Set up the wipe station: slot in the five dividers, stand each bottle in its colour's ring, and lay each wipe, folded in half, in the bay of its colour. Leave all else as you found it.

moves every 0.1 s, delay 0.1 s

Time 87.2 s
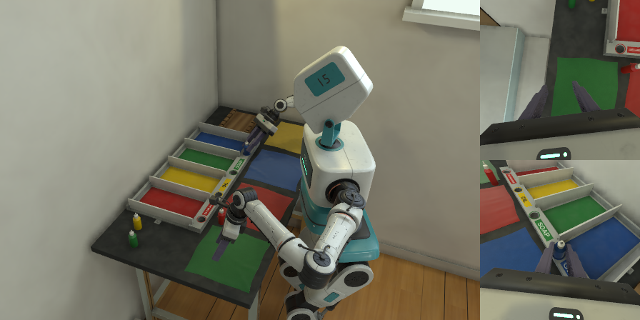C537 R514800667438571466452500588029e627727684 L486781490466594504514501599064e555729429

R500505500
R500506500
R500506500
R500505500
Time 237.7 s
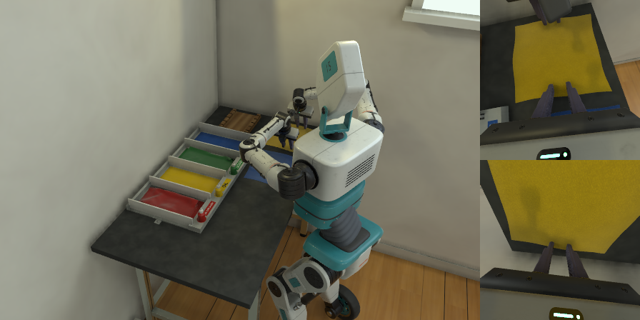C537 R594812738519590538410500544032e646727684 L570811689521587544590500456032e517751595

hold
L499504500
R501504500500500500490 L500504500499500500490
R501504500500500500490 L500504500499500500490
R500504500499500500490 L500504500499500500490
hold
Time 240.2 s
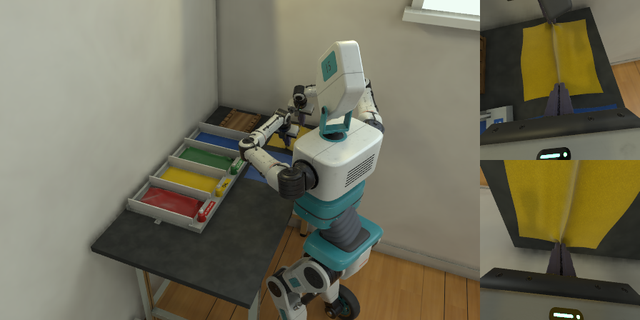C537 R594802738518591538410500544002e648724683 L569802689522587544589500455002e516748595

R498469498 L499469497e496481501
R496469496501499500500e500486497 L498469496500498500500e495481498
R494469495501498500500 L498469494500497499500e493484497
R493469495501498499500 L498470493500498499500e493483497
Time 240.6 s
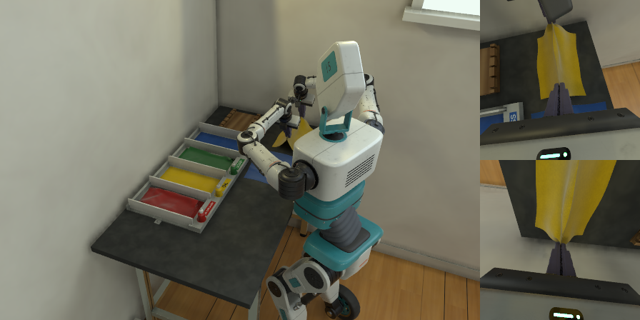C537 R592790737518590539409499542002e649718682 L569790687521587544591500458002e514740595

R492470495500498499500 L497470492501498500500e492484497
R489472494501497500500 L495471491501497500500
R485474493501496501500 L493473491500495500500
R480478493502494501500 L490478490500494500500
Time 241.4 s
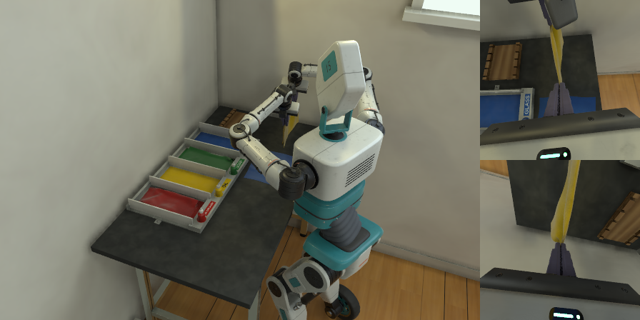C537 R576770731508589545403496526002e642711680 L561770679513586549596500473002e505729590

R471484492502492503500 L487485489500491500500
R471485493503492503500 L487485489500491500500
R471485493503491502500e487491496 L487486490500492500500e492488491
R471485493502491502500 L485487491500492500500
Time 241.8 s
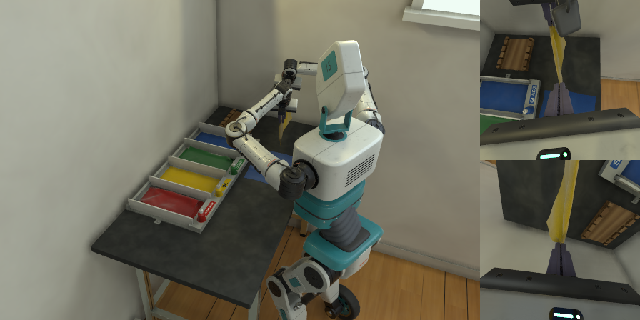C537 R563763728499587549401492513002e636708679 L555763674507586551599500486002e502725586

R470487493502492503500 L483488492500491500500
R469492495502492503500 L483491495500491500500
R467494496501492502500 L483494497500492500500
R466496497500492502500 L483496498500492500500
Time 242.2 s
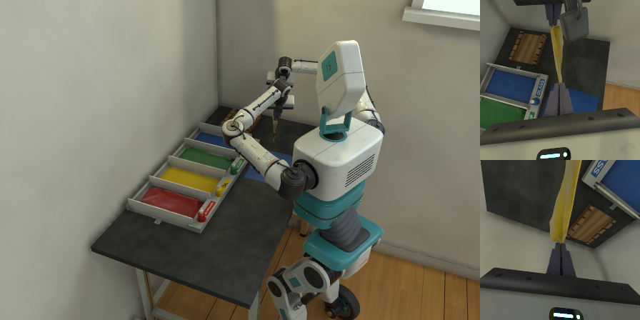C537 R547758725489586550401488499002e629706678 L547758672500586552600500501002e499722583

R467498498501492503500 L482497499500492500500
R467499499501492503500 L481498500500493500500
R467499499501492502500e479501494 L481498501500493500500
R466499498501492502500e478501493 L480498501500492500500
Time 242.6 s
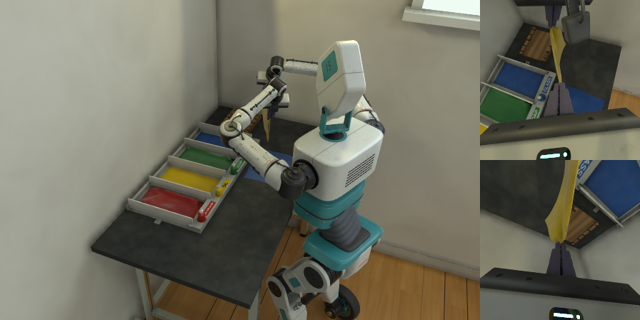C537 R532757725481585549402485487002e619707676 L539757672494586551599499512002e497721582

R466498498501493503500e479503494 L480499501500492501500
R467498498500493503500 L481499501500492501500
R467498498501492503500 L481499501500492500500
R467499498501492503500 L480499501500492500500
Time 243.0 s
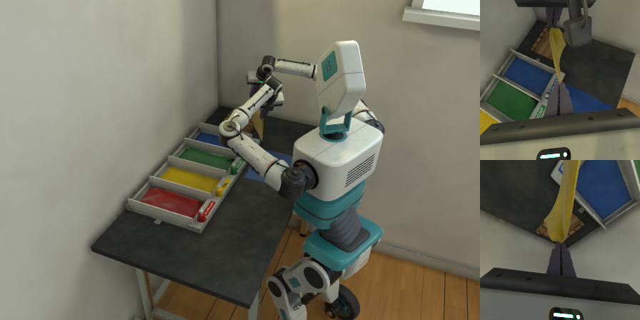C537 R519757724473584547404482478002e609709673 L531757672488586550597500523002e496720580

R467498498501492503500 L480498501500492500500
R466498498501492503500 L481498500500492500500
R467498498501493502500 L481499500500493500500
R470499498501494502500 L482499501500493501500
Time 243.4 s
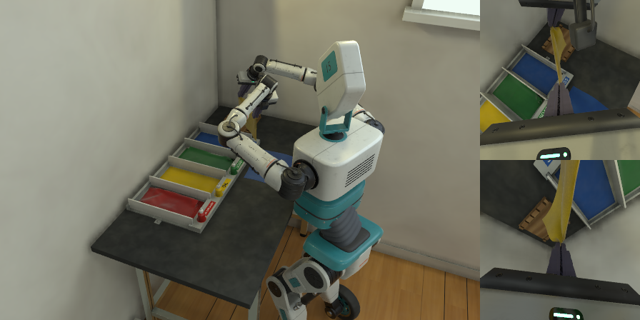C537 R502756723465583543408479466002e597713668 L521756673482586548594500535002e495720579

R474499499501494502500 L485499501500494500500
R482499500501496502500 L491499500500496500500
R490499499501498501500 L495499500
R495499500 L498500500500499500500
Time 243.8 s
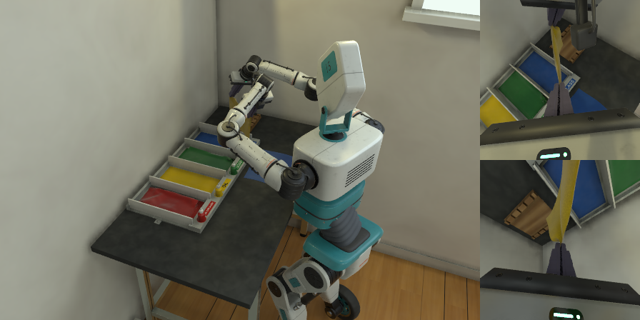C537 R496756723461582542411478461002e588716662 L517756673479586547592500540002e495720579

L499500500
R500500500
hold
hold
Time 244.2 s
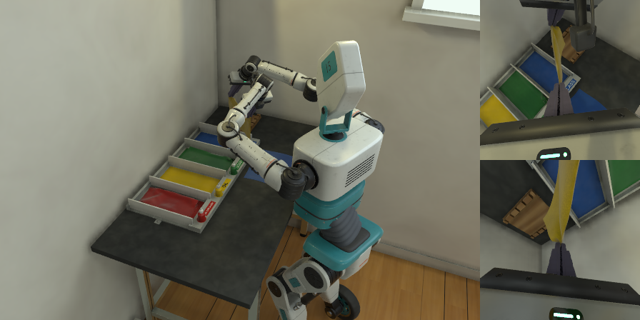C537 R496756723461582543411478461002e588716661 L517756673479586547592500540002e495720579

R500500500
hold
hold
hold
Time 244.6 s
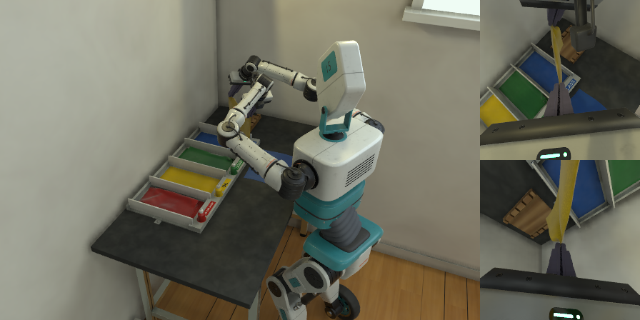C537 R496756723461582543411478461002e588716661 L517756673479586547592500540002e495720579

hold
hold
hold
hold
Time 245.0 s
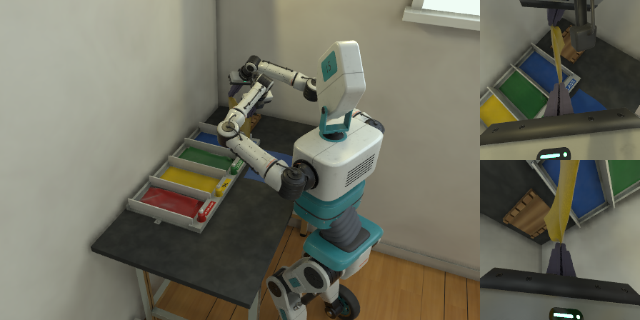C537 R496756723461582543411478461002e588716661 L517756673479586547592500540002e495720579

hold
hold
hold
hold
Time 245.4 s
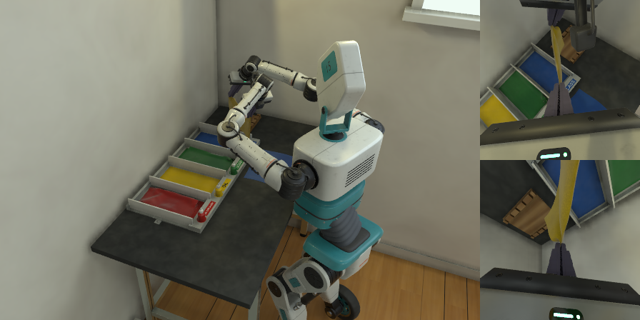C537 R496756723461582543411478461002e588716661 L517756673479586547592500540002e495720579

hold
B500500502
B500500508
B500500518
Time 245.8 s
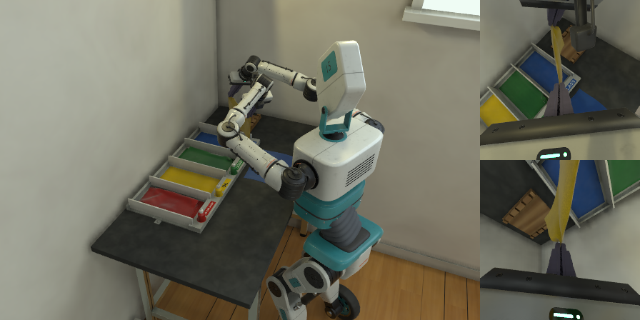C537 R493756721460582542411478459002e587716661 L515756672479586547591500542002e495720578

B500500530
R498500499500499500500 L499500499 B500500542
B500500552
L499500499 B500500560
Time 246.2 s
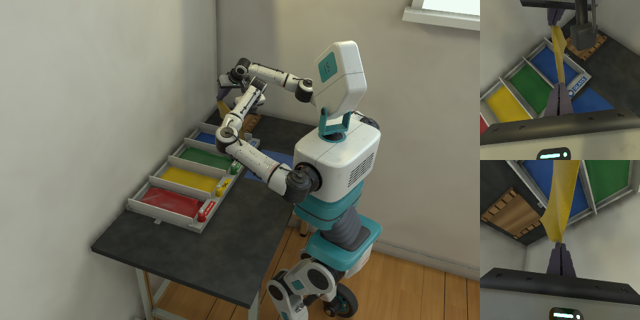C537 R471756704454582535418478447002e574716658 L500756658472586543584500554002e493720564

R499500499 L499500499500499500500 B500500566
B500500571
B500500574
B500500576
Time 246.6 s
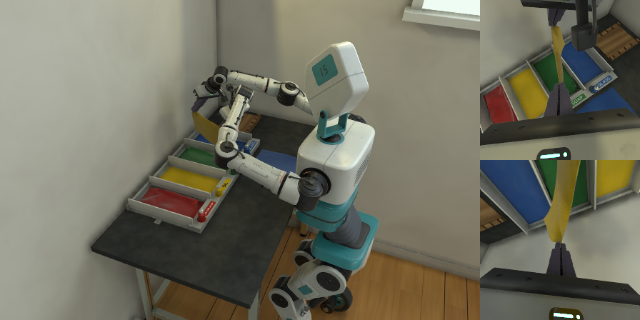C537 R442756671448582524432478430002e553716649 L480756633463586536570500572002e494720540

B500500575
B500500573
R500499500 B500500569
B500500563
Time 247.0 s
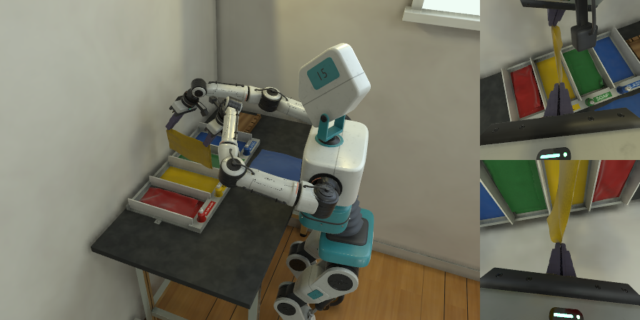C537 R421756632444582513449478417002e533716635 L467756604456586527552500585002e501720516

B500500555
B500500547
R500500501 L501500501 B500500537
Le501496500 B500500526
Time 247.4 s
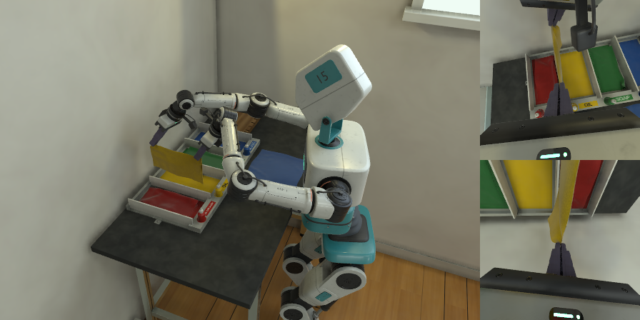C537 R413756609443582506460478411002e522716624 L462756586453586521541500591002e508720501

R500500502 B500500514
R500500503 L500499502
R500500502
hold
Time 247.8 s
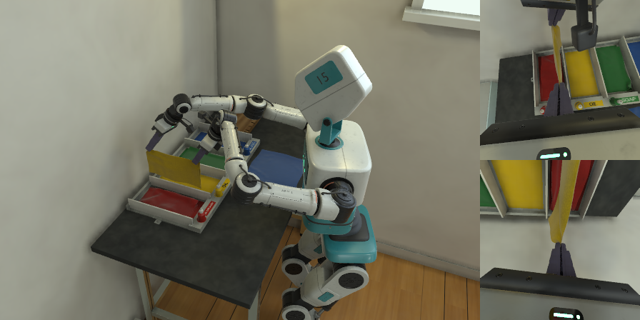C537 R412756605442582504462478410002e521716624 L461756584453586520539500592002e510719500

L500500499
hold
hold
hold
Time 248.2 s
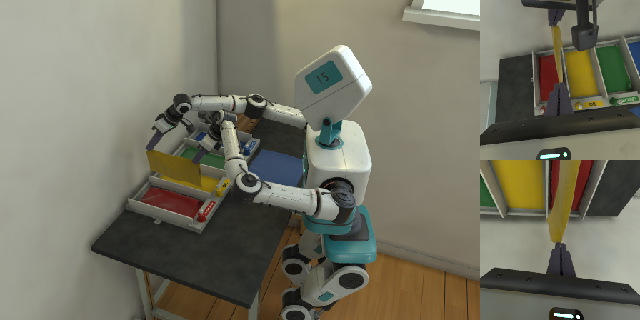C537 R412756605442582504462478410002e521716624 L461756583453586520539500592002e510719499

hold
hold
hold
hold
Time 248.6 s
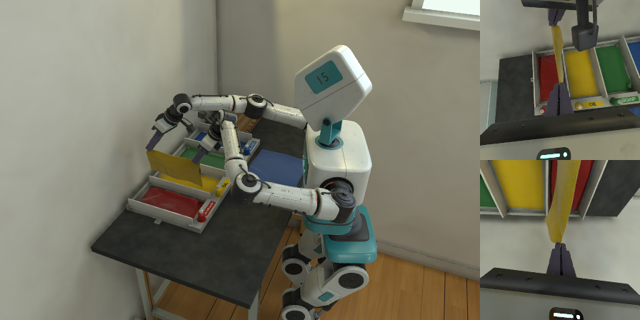C537 R412756605442582504462478410002e521716624 L461756583453586520539500592002e510719499

hold
hold
hold
hold
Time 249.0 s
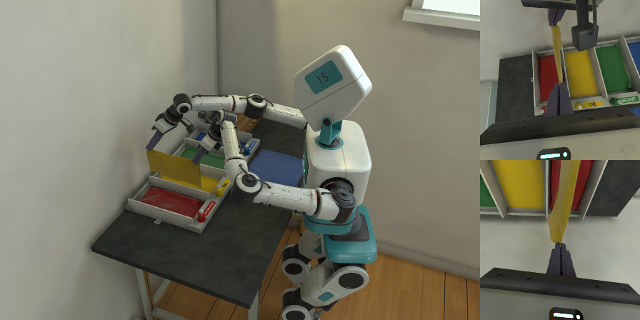C537 R412756605442582504462478410002e521716624 L461756583453586520539500592002e510719499

hold
hold
hold
hold
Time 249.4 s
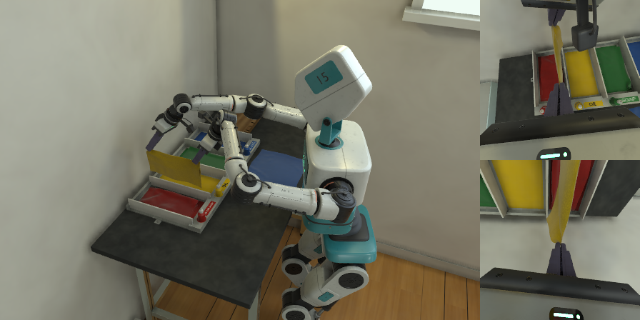C537 R412756605442582504462478410002e521716624 L461756583453586520539500592002e510719499

hold
hold
hold
hold
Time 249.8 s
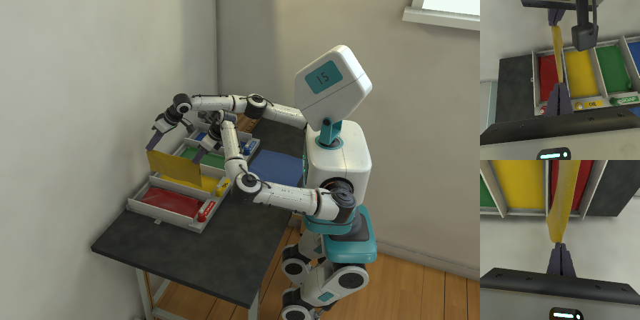C537 R412756605442582504462478410002e521716624 L461756583453586520539500592002e510719499

hold
hold
hold
R500503500 L500503500
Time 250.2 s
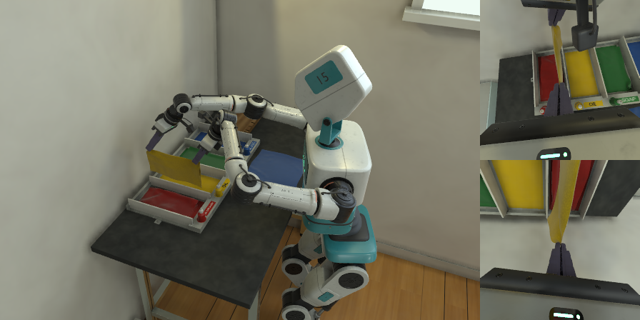C537 R412756605442582504462478410002e521716624 L461756583453586520539500592002e510719499

R500507500 L500507500
R499513500 L500513500
R499518499 L500517500
R499520499 L500520499
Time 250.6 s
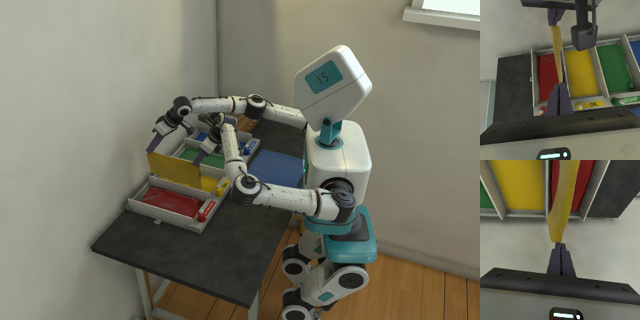C537 R411761605442582504462478410002e521718626 L461761584453586520539500592002e509722499

R500520500 L500520500
R501519502 L501520502
R502519505501500500500 L502518505
R503517509501500499500 L504516509
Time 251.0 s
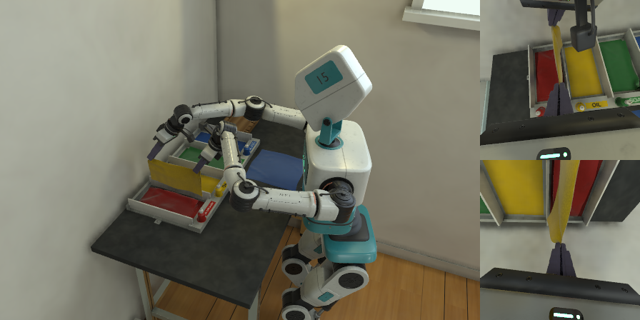C537 R412770606442582504462478410002e520722630 L462770584453586520539500592002e508726499

R505515512502500499500 L505514512
R506512515503500499500 L506512515
R507509516503500498500 L507510517
R507508517503500498500 L507508516
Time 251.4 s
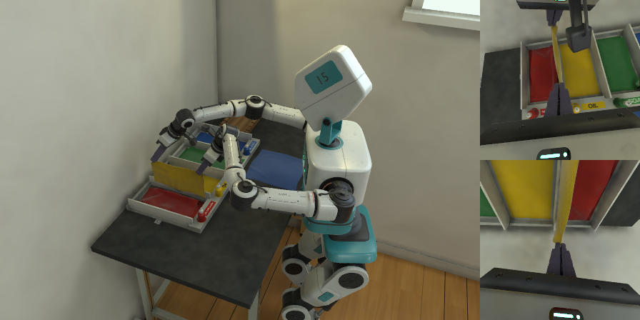C537 R415776613444583508462483409002e521723636 L465776592453586520539500592002e508729504

R507508517503500499500e504497514 L508508516e501499513
R507509517503500499500 L507509517
R507509517502500499500 L507509516
R506512516502500499500 L507511516
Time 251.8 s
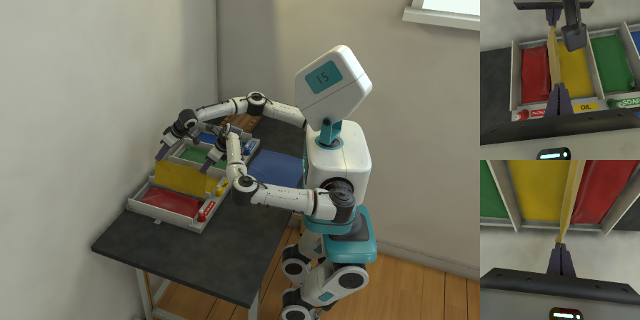C537 R418779619445583511461487409002e523723643 L468779598453586520539500592002e509730510

R506512515502500499500 L506511515501500500500
R506512515502500499500 L506512515
R506512515502500499500 L507512515501500499500
R506512514502500499500 L506512515
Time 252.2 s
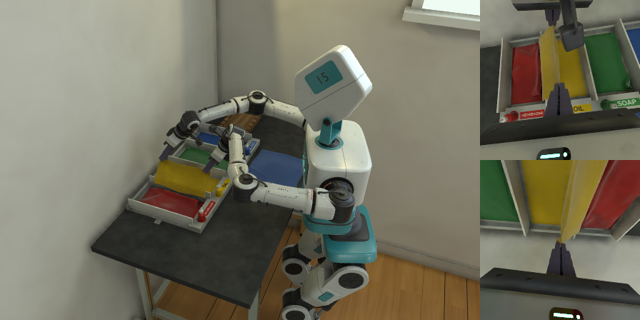C537 R420785626446583513461490408002e525725648 L471785605453586521539499592002e510733516

R506513514502500499500 L505513514501500500500
R506514513502500499500 L506514513
R505515513502500499500 L505515511501500500500
R504516511503500499500 L505516511
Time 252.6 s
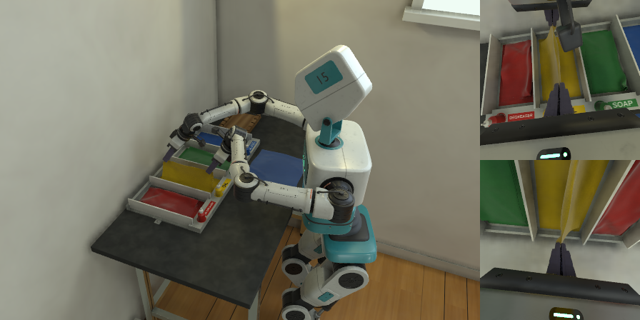C537 R423791632448584516461493408002e526727652 L473791611453586522539498592002e511736521

R504516511503500499500 L505516511
R505516511e502503506 L505515512501500500500
R505516511501500500500e503503507 L505516511
R504516511e503505507 L505516511
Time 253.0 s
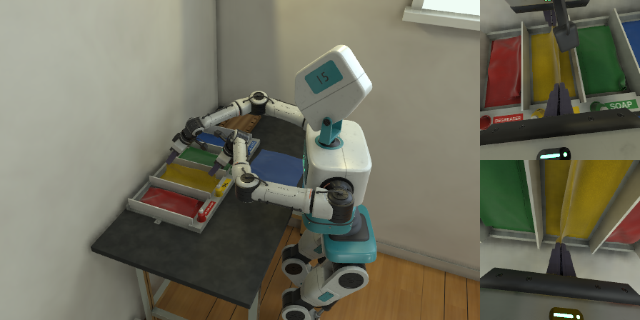C537 R425799637448584519461496408002e527729655 L475799616454586523539497592002e512740525

R504517511 L504516510
R504515509 L504515509e504505509
R503513507 L503513507e503502506
R502509505 L502509505e503504504
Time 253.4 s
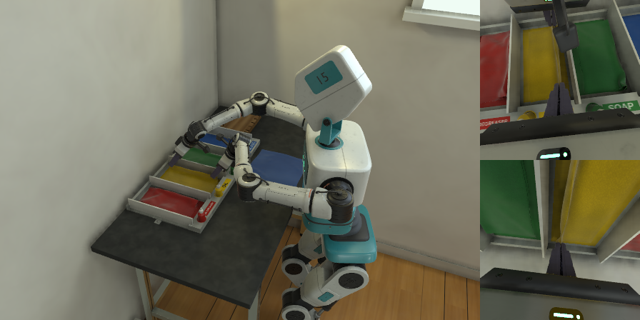C537 R427805641448584519461496408002e529732657 L477805620453586523539497592002e514743529

R501506503 L501505503e502505502
L501502501e500500500
hold
hold
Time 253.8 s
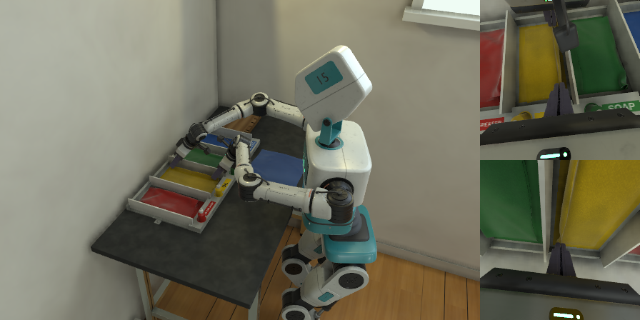C537 R427806642448584519461496408002e529733658 L477806620453585523539497592002e515744530

hold
hold
hold
R500502501501500499500 L500502501
R501503502 L501503502500500499500
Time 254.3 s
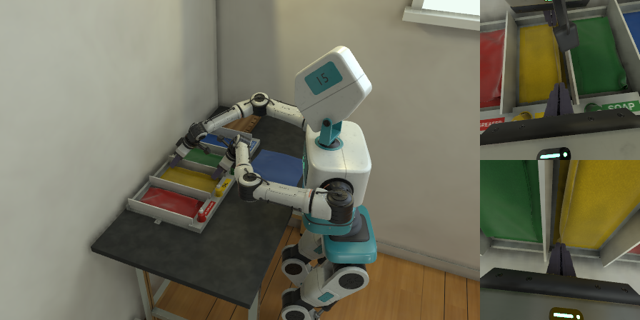C537 R427806642449584519461497408002e529733658 L477806620454586523539497592002e515744530

R501504503502500499500 L502503503501500499500
R501504504503500499500 L502504504
R501503502503500499500 L501504503501500500500
R501502502 L501502502
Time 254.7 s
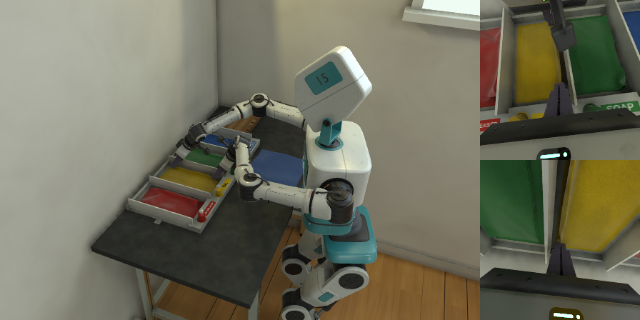C537 R428808643450584522461501408002e528733657 L478808622454586524539495592002e515745531

R500501502501500500500
R500501501 L500501500
hold
hold
R500500500500500500511 L500501500500500500511
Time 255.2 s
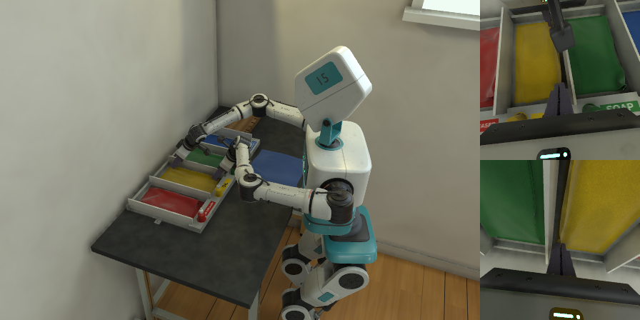C537 R428808643450584522461501408002e528733657 L478808622454585524539495592002e515745531

hold
hold
hold
hold
hold
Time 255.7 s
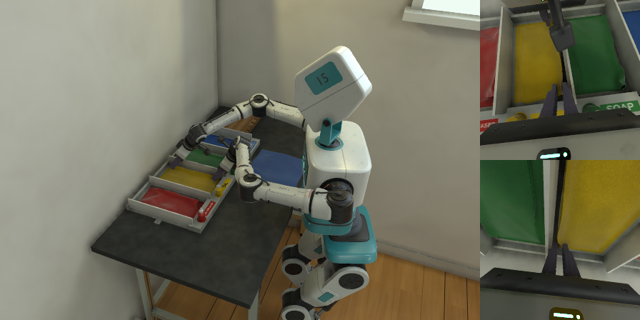C537 R428808643450584522461502408013e528733657 L478808622454586524539495592013e515745531

R500500500
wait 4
L500499501
hold
hold
hold
R500497499 L500497499
R500492498 L500492498
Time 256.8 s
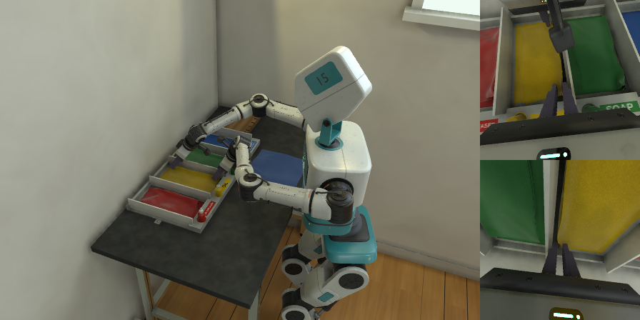C537 R428808643450584522461502408013e528733657 L478807622454586524539495592013e515745531

R501485497 L500485496
R501479496499500500503 L501480495499500500503
R501477495 L501477495
R501477495 L500477495
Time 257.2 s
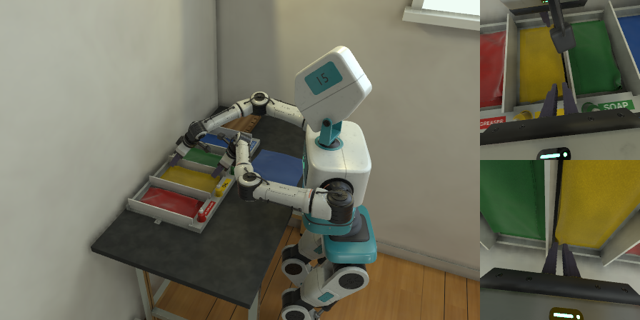C537 R428799641450584522461501408013e529729657 L478799620454586524539496592013e514741529

R500480495e501486498 L500480495
R500482495e501487498 L501483496499500500500
R500488497 L501488497
R500494498499500500500 L500493499
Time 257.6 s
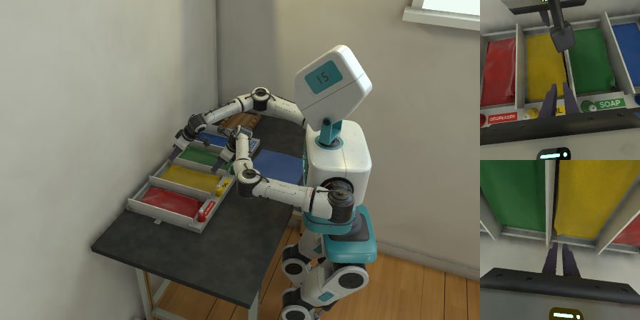C537 R428792640450584522461501408013e529725657 L479792618454586523539496592016e513736528

R500497499 L499496499
L500499500
hold
hold
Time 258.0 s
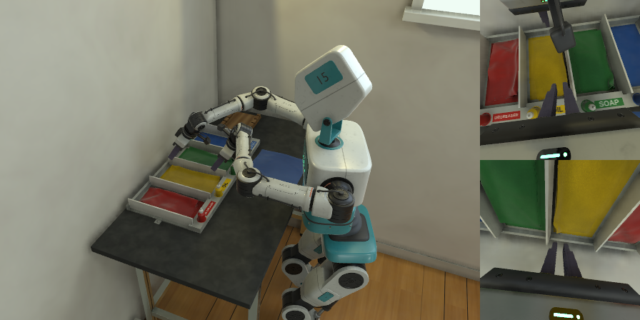C537 R428791639450584521461500408016e529724657 L478791618454586523539497592016e513736528

hold
hold
R502495498500501499503 L502495497499501500503
R505488496500502499512 L504488493499502499512
R509476491499503498500 L506477486498503498500
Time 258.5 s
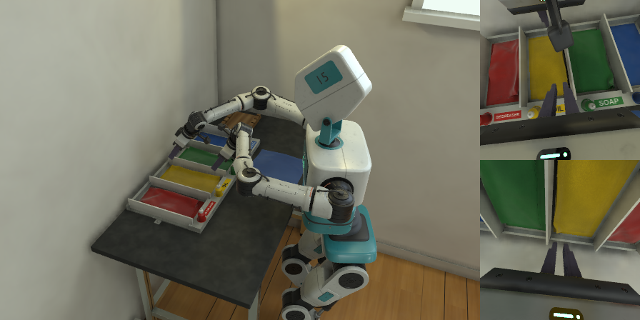C537 R430787638451585522459500409016e529723657 L479787616455587523541497591028e513735526

R513469488498505496516 L508469479496504497512
R517471483496506493500 L510470472494506494500
R518479479495507492500 L511478467493508492500e495485477
R519487475494509491500 L510487462493509491500e495489473
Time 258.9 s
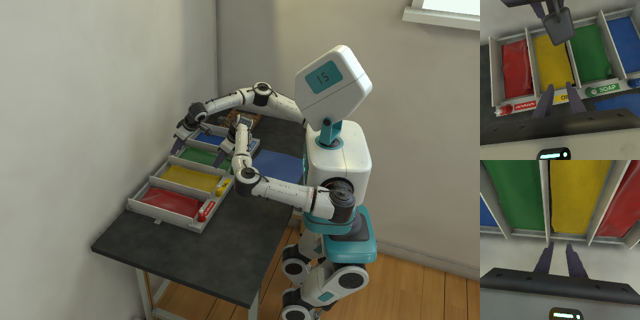C537 R437776630462590520450499413032e529717653 L484775603465592519550501586032e510728518

R520493473493510489500 L510494458492510490500
R521496472493510489500e492494479 L510497455492510489500
R521496471492510489500 L509496455492510489500
R521496471492510489500 L510497455491510489500
